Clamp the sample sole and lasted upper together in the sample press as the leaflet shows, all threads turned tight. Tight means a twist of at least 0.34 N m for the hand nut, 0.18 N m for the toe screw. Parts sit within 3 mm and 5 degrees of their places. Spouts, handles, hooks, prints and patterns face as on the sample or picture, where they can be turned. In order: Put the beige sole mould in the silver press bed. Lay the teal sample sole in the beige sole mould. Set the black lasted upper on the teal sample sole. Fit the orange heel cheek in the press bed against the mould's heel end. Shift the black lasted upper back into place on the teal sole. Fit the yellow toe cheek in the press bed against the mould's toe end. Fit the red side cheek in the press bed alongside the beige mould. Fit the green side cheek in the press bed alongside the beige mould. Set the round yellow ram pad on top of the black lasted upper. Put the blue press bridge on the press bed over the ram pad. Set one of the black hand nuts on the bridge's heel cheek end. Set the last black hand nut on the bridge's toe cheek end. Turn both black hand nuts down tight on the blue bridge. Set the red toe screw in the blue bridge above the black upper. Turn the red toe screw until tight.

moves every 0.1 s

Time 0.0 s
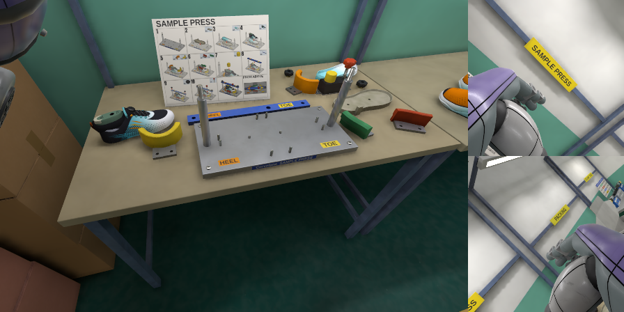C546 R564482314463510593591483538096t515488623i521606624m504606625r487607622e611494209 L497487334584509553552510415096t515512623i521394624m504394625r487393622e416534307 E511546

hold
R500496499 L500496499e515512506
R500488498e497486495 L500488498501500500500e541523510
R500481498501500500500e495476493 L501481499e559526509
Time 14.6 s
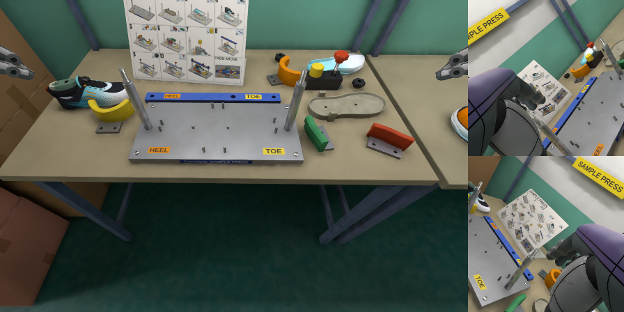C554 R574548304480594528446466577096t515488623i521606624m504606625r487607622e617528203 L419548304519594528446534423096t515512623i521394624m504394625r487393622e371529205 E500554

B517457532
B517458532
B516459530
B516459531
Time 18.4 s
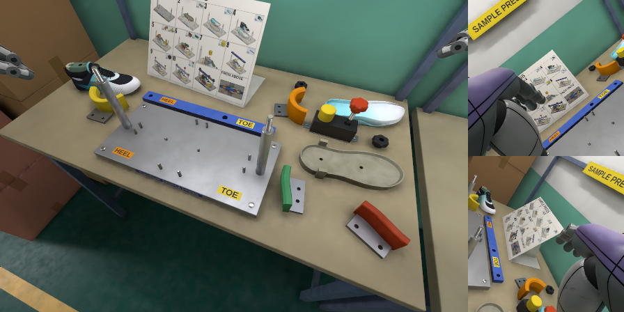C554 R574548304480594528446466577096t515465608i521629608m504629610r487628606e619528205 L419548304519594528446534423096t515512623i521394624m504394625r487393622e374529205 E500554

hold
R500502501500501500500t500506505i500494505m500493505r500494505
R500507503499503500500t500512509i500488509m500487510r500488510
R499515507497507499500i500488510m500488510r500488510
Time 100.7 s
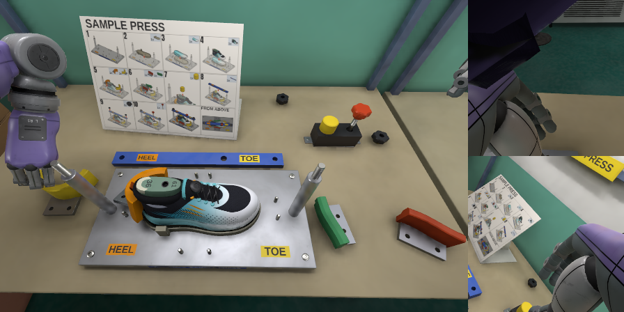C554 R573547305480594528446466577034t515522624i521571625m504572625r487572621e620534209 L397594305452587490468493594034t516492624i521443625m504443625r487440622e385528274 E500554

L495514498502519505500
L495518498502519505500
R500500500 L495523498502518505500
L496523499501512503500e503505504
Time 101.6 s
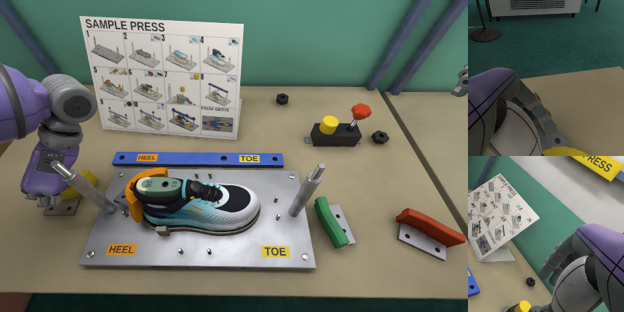C554 R573547305480594528446466577034t515522624i521571625m504572625r487572621e620534208 L395607305445583508496488599034t516492624i521443625m504443625r487440622e386531276 E500554

Rt499495500i500496500m500496500r500496500
Rt498489500i500492501m500491502r500490501
Ri500492501r500490500
Ri500492500m500490500r500492500
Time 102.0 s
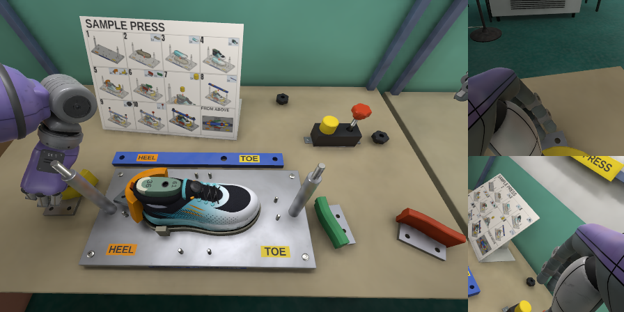C554 R573547305480594528446466577036t514512624i521563626m504563627r487563622e620534208 L395607305445583508496488599034t516492624i521443625m504443625r487440622e386531276 E500554

Ri500492499m500493499
hold
Rm500498499
hold
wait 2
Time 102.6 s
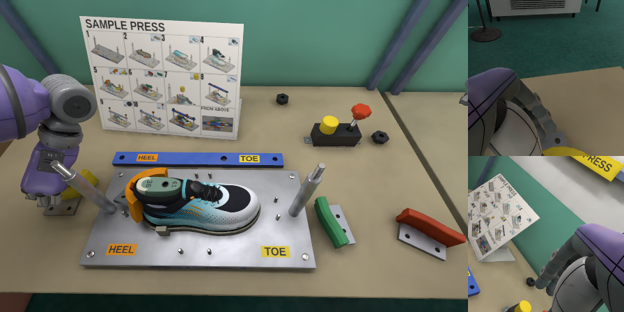C554 R573547305480594528446466577031t513511624i521557625m504557625r487560622e620534208 L395607305445583508496488599034t516492624i521443625m504443625r487440622e386531276 E500554

R493503501499500501500 L501498500500497500500
R485506503498499502500 L502495501499494499500
R472510505495497503500 L503491502498489497500
R460515507493495505500 L504488502498485496500
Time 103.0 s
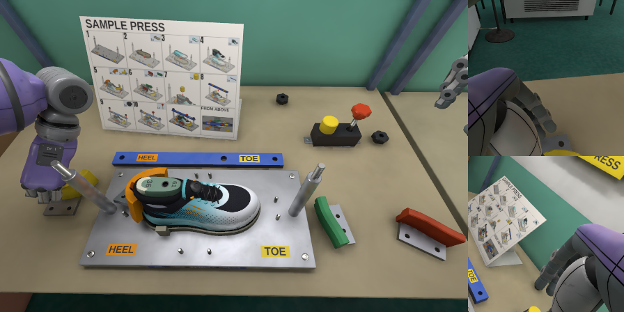C554 R565550306476595523445468577031t513511624i521557625m504557625r487560622e621533212 L396604305447585500485490598034t516492624i521443625m504443625r487440622e386531276 E500554

R451518508492494506500 L504486502499482496500
R447520508491494507500 L505485502499481496500
R447519507492495507500 L505485501499481495500
R448518506493495507500 L505485501499481495500
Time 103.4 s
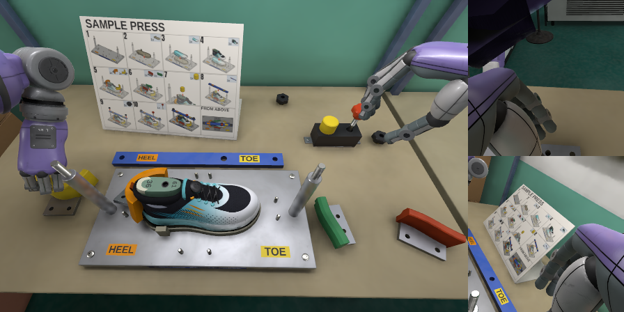C554 R543558309466594509442472576031t513511624i521557625m504557625r487560622e623529228 L398598305454588486459493591034t516492624i521443625m504443625r487440622e386530275 E500554

R447519504493495508500 L504484501499480494500
R448519503493495508500 L504484501499480494500e497493496
R448519502494495508500e490501549 L504485501500480495500e496494494
R447519502494495508500e486502551 L505485501500481495500
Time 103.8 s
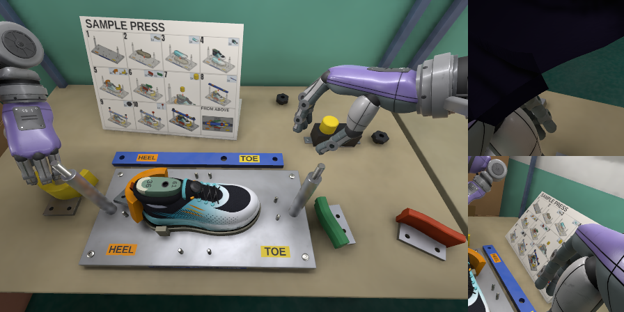C554 R521566309456590497439473574031t513511624i521557625m504557625r487560622e620530248 L400592305467591474435498576034t516492624i521443625m504443625r487440622e384528273 E500554

R446518503494495508500e481504553 L504485501500481495500
R447519503493495507500 L504484501501480495500
R446519504491494506500 L504484500501480494500
R448519505490494504500 L504485499501481494500
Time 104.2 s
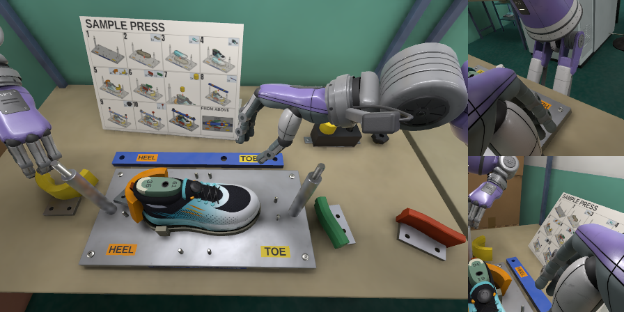C554 R499573310449584483435476572031t513511624i521557625m504557625r487560622e611533270 L403586305482593468417503555034t516492624i521443625m504443625r487440622e381528269 E500554

R447518506490493503500e461511550 L504485500502481495500
R447519506490491502500e456510547 L505484500503481495500
R446520506488490501500e451511544 L504484500503480495500
R448519507487489499500 L504485500502481495500
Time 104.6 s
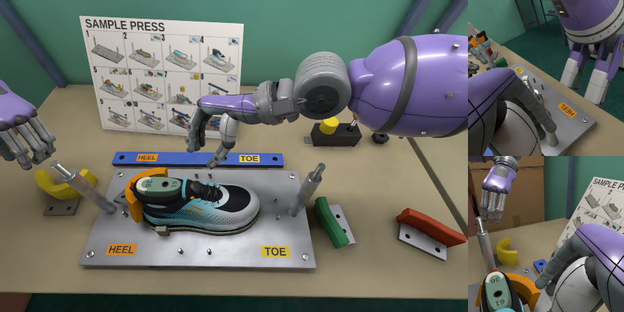C554 R477581311451579462426486566031t513511624i521557625m504557625r487560622e593537290 L405579305497595469405507530034t516492624i521443625m504443625r487440622e377527261 E500554

R450518507487488497500 L504485499503481495500
R453516506487487496500 L505485499503481495500
R455515505487486496500 L505484498504480495500
R459514505488486495500 L505485498504480496500
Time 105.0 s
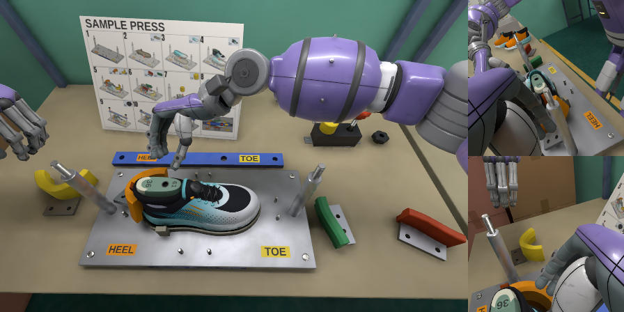C554 R459587313465572440414502552031t513511624i521557625m504557625r487560622e569547301 L408573305511596475401513505034t516492624i521443625m504443625r487440622e373527251 E500554

R460514505489486495500 L505484499505480496500
R461514505489486495500 L505484499505481496500
R464519505490487495500 L505484498505481496500
R469523504492489495500 L505485498504481497500
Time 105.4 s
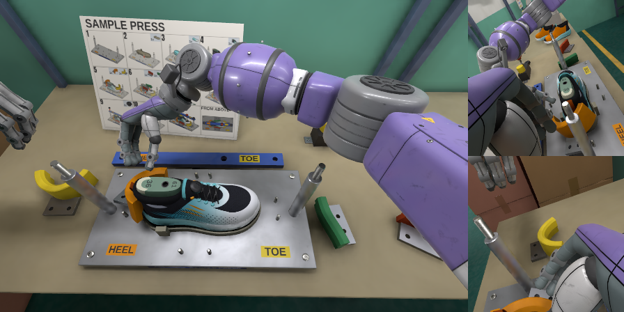C554 R444593314484563424407515532031t513511624i521557625m504557625r487560622e540553303 L410566305522597486404518479034t516492624i521443625m504443625r487440622e371529239 E500554

R481522502495493497500 L505484498505481497500
R492520501 L506484498505481498500
R500513502 L506484498506481498500
L507484498506481498500e502510471
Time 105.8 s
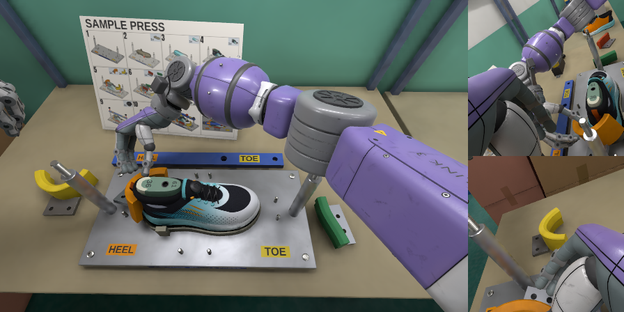C554 R441600314488561421405517527031t513511624i521557625m504557625r487560622e526556300 L413560305526597500414523455034t516492624i521443625m504443625r487440622e370531227 E500554

Re502496502 L506484498506481498500e502512473
L506484498506481499500
L507483498506480499500
L507485498506481500500
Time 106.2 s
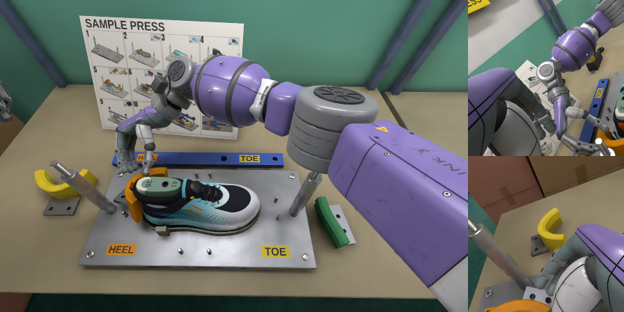C554 R441600314488561422406517528031t513511624i521557625m504557625r487560622e527555301 L415553304525596515429529435034t516492624i521443625m504443625r487440622e371535216 E500554

L507485498506482500500
L507486498505483501500
L506488499504486500500
L504492499503491500500
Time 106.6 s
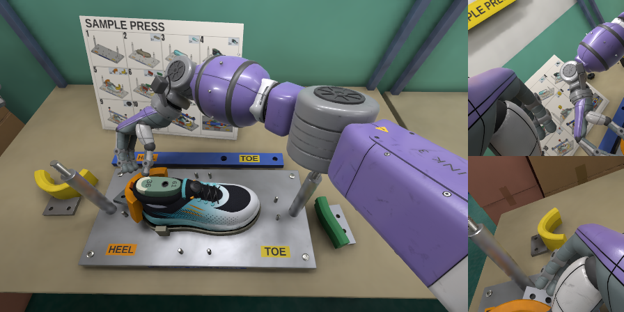C554 R441600314488561422406517528031t513511624i521557625m504557625r487560622e527555301 L418547304520594526444533424034t516492624i521443625m504443625r487440622e372536209 E500554

L502496500502495500500
L500499500
hold
hold
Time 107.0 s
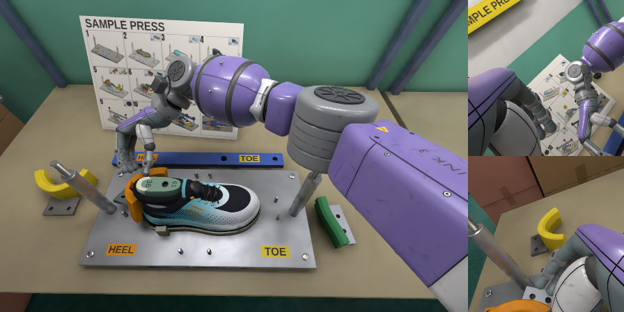C554 R441600314488561422406517528031t513511624i521557625m504557625r487560622e527555301 L418547304519594528447534423034t516492624i521443625m504443625r487440622e373536208 E500554

R500504498
R499509495
R499513493500500501500
R499514493
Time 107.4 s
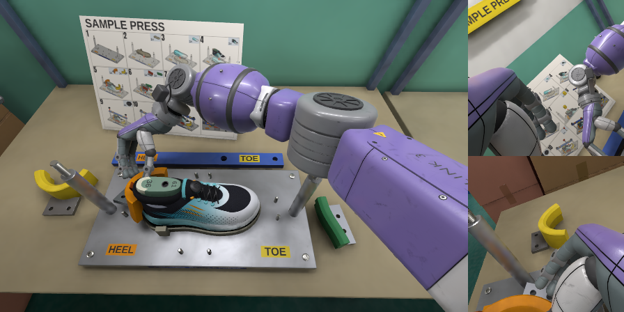C554 R441604312487561422405517528031t513511624i521557625m504557625r487560622e527557300 L418547304519594528447534423034t516492624i521443625m504443625r487440622e373536208 E500554

R499513494
R499510496
R499505498
hold
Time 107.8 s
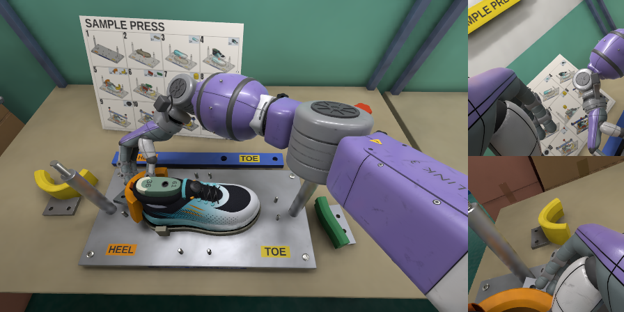C554 R440607311487561422405516528031t513511624i521557625m504557625r487560622e527559299 L418547304519594528446534423034t516492624i521443625m504443625r487440622e373536208 E500554

hold
hold
Rt501510501i500492497m500492496r500492497
Rt500509501
Rt500510501m500493496r501493497
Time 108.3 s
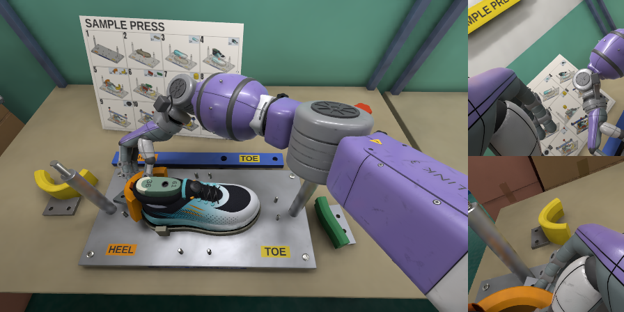C554 R440607311487561422405516528017t514518625i521550623m504550622r487553619e527559299 L418547304519594528446534423034t516492624i521443625m504443625r487440622e373536208 E500554

Rt500511500i499497498r501496499
Rt500513500i499496498
Rt500515498i499495497m501498497
Rt500517498i499492497m501496497
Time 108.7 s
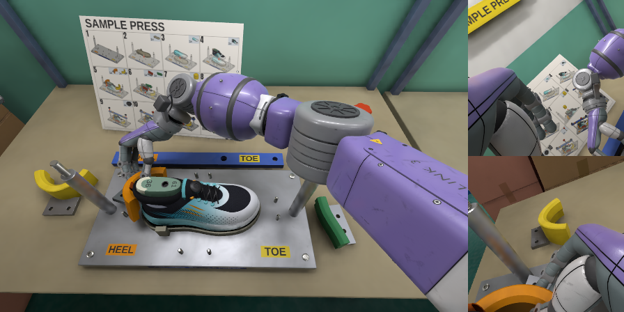C554 R440607311487561422405516528014t513522626i520551623m504550621r488550619e527559299 L418547304519594528446534423034t516492624i521443625m504443625r487440622e373536208 E500554

Rt499517497i500492496m501494496
Rt499518497
hold
hold
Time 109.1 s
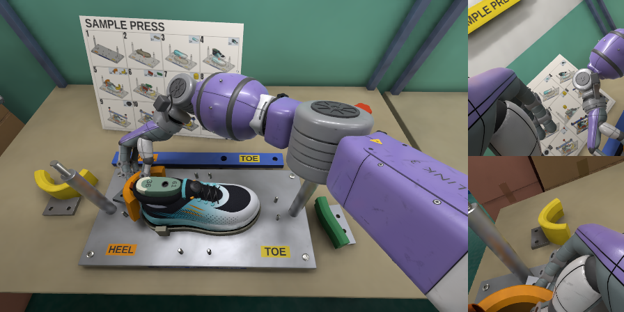C554 R440607311487561422405517528012t513523626i521551623m505550621r488550619e527559299 L418547304519594528446534423034t516492624i521443625m504443625r487440622e373536208 E500554

R500499498502498500500t499508499i499497499m500498500
R499496497503497499500
R498493495505496497500
R497491493506494497500t500508499i500496498m499497498
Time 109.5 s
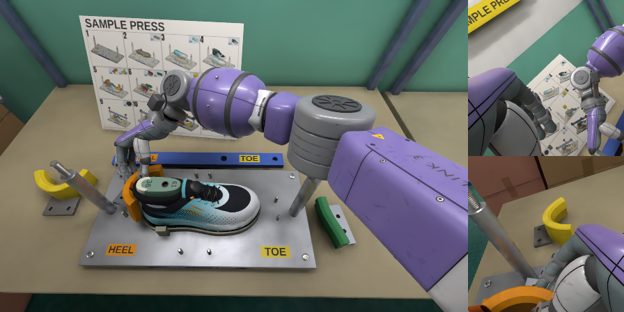C554 R440605309493565425405518525013t512523626i521551623m505551622r488550619e527558300 L418547304519594528446534423034t516492624i521443625m504443625r487440622e373536208 E500554

R497491490508492496500t501508499
R497492488509490495500
R497492487511489494500
R498493487511488494500
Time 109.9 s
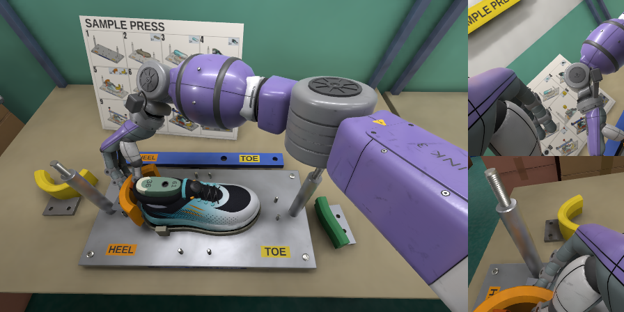C554 R440603305507575434403522514013t512523626i521551623m504551621r488550619e525552301 L418547304519594528446534423034t516492624i521443625m504443625r487440622e373536208 E500554

R497493487511489494500
R497494488510490495500
R498495491507493497500
R499497494505495498500
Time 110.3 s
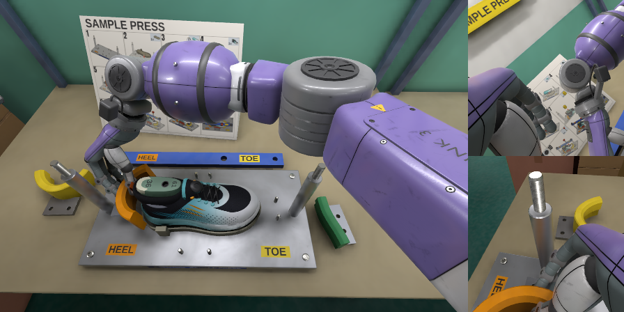C554 R439601301520582446404526505013t512523626i521551623m504551621r488550619e522546302 L418547304519594528446534423034t516492624i521443625m504443625r487440622e373536208 E500554

R500499498e498501499
hold
hold
R500499500
hold
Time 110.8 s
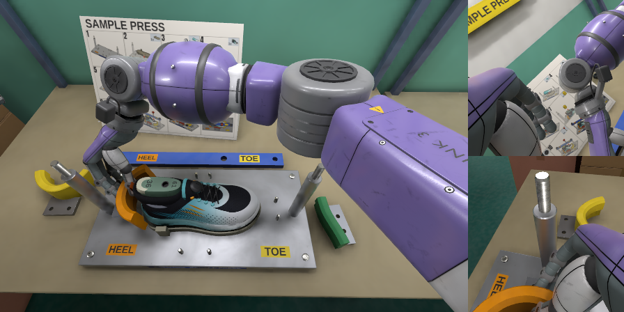C554 R439601301521582447404527504013t512523626i521551623m504551621r488550619e521547302 L418547304519594528446534423034t516492624i521443625m504443625r487440622e373536208 E500554

R500501500499502499500
R499504500499503499500
R499506500499503499500
R499506500499503499500
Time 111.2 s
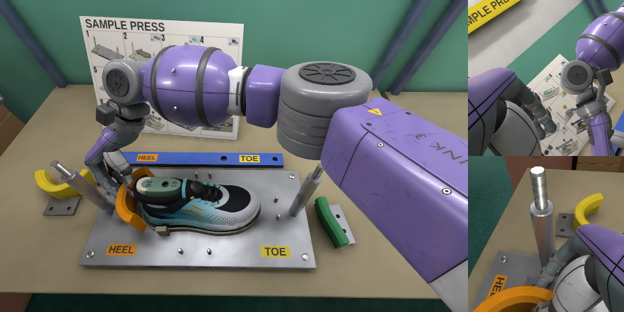C554 R439603300520581445404528507013t512523626i521551623m504551621r488550619e521548301 L418547304519594528446534423034t516492624i521443625m504443625r487440622e373536208 E500554

R500506500
R501506500
R501506500
R501506500
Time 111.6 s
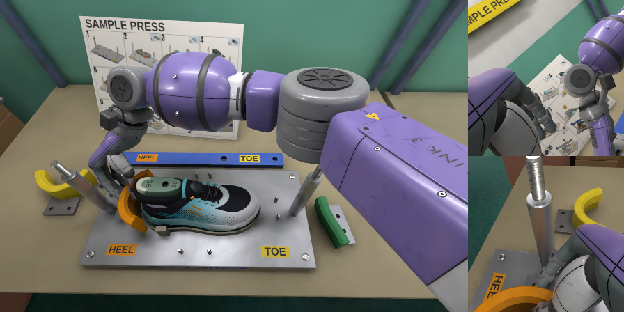C554 R439605300520581445405529508013t512523626i521551623m504551621r488550619e521549301 L418547304519594528446534423034t516492624i521443625m504443625r487440622e373536208 E500554

R501506500
R501505500
hold
hold
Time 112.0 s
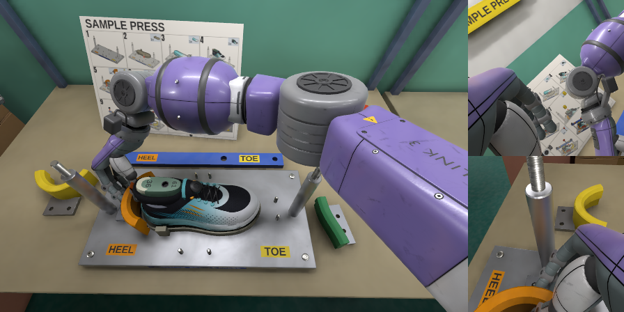C554 R439607300520581445404529508013t512523626i521551623m504551621r488550619e522550301 L418547304519594528446534423034t516492624i521443625m504443625r487440622e373536208 E500554

hold
Rt500496499i500502500m500503500r500503501
Rt502498499
Rt503498499i499502500r500503501
R500500500t503496499i499502500m500503500r500503501
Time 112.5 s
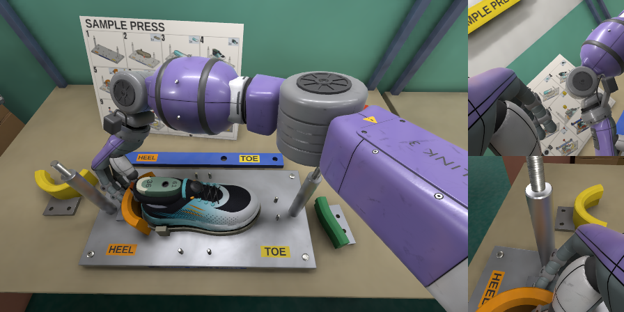C554 R439607300520581445404529508018t513520625i521553623m504554621r488553619e522550301 L418547304519594528446534423034t516492624i521443625m504443625r487440622e373536208 E500554

Rt502493499i500502500m500503500r500503501
Rt500490500i501502500m500503501r500503501
Rt500490499i501502500m500504501r500503500
Rt499490499i500503500m500504501r500503500
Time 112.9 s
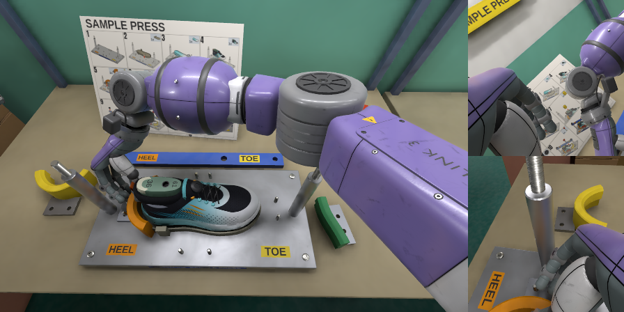C554 R439607300519581445404528508025t515516625i521555623m504558622r488556620e521550301 L418547304519594528446534423034t516492624i521443625m504443625r487440622e373536208 E500554

Rt499490499i500503500m500504501r500503500
Rt498493499i500504501m500503501r499504501
Rt497493500i500505502r499504501
Rt497493500r499504501
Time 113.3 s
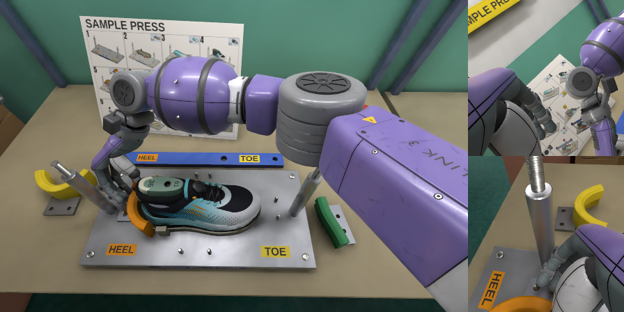C554 R439607300520581445405529508035t514510623i521560624m504562623r488561621e521550301 L418547304519594528446534423034t516492624i521443625m504443625r487440622e373536208 E500554

Rt497493500
Rr500502500
hold
R499499502
